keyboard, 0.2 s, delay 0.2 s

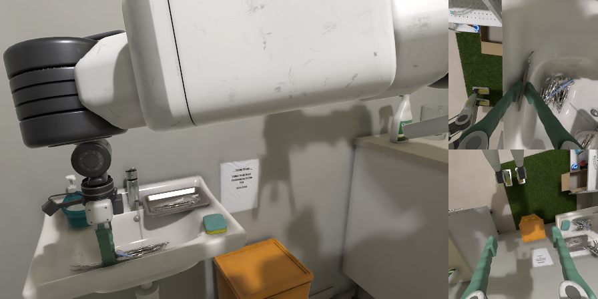R 303 25 662, 0 100 0, -94 0 -35, 124. L -272 418 558, 0 100 1, -32 -1 95, 5. Camera 1236, -1 28 96, 100 2 0

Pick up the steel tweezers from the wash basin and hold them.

R> a8 f12 w6 k3 e4 j1 x40 L> r22 l1 x4
